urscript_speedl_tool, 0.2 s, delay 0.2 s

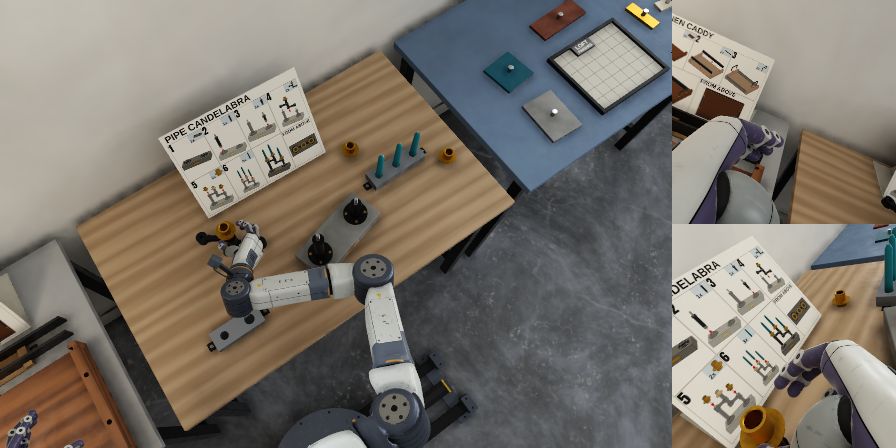R -297 1266 451, -59 57 57, 70 0 72, 52, tips 15 13 124, 24 80 126, 6 81 125, -9 40 66, -22 39 60. L -582 1086 -27, 38 52 76, 89 0 -45, 96, tips 15 12 123, 21 -106 124, 4 -106 125, -13 -107 122, -28 -104 102. Base. Camera 1435, -2 93 35, 100 2 0

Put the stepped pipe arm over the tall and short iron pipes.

speedl(in_tool([0.000, 0.002, 0.080, 0.00, 0.00, 0.00]), a=5) # right
rq_move(178) # right
set_thumb([0.000, 0.052, 0.000]) # right
set_index([0.000, -0.057, 0.000]) # right
set_middle([0.000, -0.052, 0.000]) # right
set_ring([0.000, 0.000, 0.000]) # right
set_little([0.000, 0.000, 0.000]) # right
speedl(in_tool([0.000, 0.000, 0.000, 0.00, 0.00, 0.00]), a=5) # left
rq_move(0) # left
set_thumb([0.000, 0.000, 0.000]) # left
set_index([0.000, 0.000, 0.000]) # left
set_middle([0.000, 0.000, 0.000]) # left
set_ring([0.000, 0.000, 0.000]) # left
set_little([0.000, 0.000, 0.000]) # left
set_base([0.000, 0.000, 0.00])
